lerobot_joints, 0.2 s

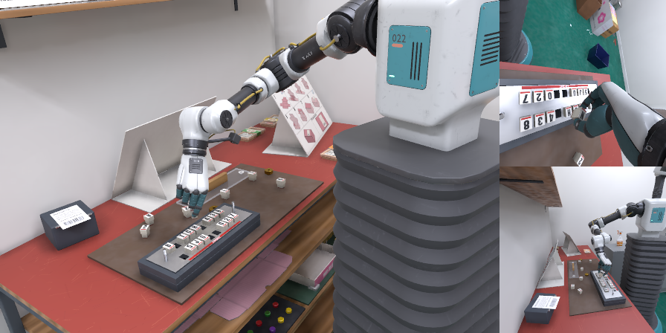R joints -21 65 117 69 -54 -52, 355 -398 118, 16 -27 -95, 40 90 -19, 10, tips 15 29 124, 15 63 126, 7 45 63, -10 43 56, -22 42 51. Torso joints 444. Base. Camera 736 485 637, -49 -77 -40, -83 56 -7
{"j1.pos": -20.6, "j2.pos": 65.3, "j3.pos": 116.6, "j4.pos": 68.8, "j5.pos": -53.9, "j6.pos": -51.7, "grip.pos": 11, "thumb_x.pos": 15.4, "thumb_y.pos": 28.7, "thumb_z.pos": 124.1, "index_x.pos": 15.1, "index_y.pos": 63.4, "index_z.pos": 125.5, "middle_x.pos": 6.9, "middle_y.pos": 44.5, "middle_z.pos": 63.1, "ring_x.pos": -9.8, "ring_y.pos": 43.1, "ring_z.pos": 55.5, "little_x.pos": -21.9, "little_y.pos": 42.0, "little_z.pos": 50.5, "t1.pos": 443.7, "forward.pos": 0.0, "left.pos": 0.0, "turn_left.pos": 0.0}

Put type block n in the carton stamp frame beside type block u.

{"j1.pos": -15.2, "j2.pos": 64.6, "j3.pos": 112.8, "j4.pos": 87.0, "j5.pos": -63.1, "j6.pos": -80.3, "grip.pos": 0, "thumb_x.pos": 16.2, "thumb_y.pos": 41.6, "thumb_z.pos": 120.6, "index_x.pos": 17.2, "index_y.pos": 49.6, "index_z.pos": 121.4, "middle_x.pos": 6.9, "middle_y.pos": 44.6, "middle_z.pos": 63.1, "ring_x.pos": -9.9, "ring_y.pos": 43.3, "ring_z.pos": 55.4, "little_x.pos": -21.2, "little_y.pos": 41.2, "little_z.pos": 51.2, "t1.pos": 443.7, "forward.pos": 0.0, "left.pos": 0.0, "turn_left.pos": 0.0}
